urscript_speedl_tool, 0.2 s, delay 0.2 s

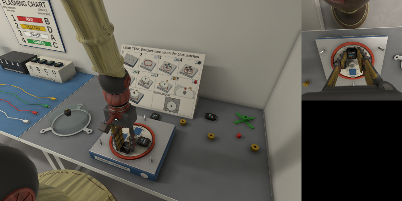R -104 535 430, 0 100 0, -93 0 38, 36. Base. Camera 1393, -2 61 79, 100 3 0

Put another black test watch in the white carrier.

speedl(in_tool([0.000, 0.000, 0.000, 0.00, 0.00, 0.00]), a=5)
rq_move(163)
set_base([0.000, 0.000, 0.00])
